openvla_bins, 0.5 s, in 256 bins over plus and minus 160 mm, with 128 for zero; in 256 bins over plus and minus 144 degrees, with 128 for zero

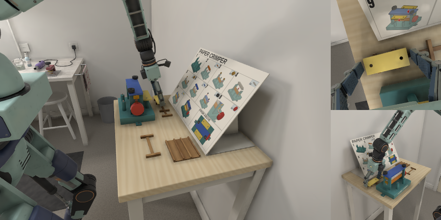R -30 -60 879, 22 81 54, 27 48 -84, 112. Base. Camera 399, 2 -87 -49

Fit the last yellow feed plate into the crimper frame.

128 128 128 128 128 128 172 128 128 128
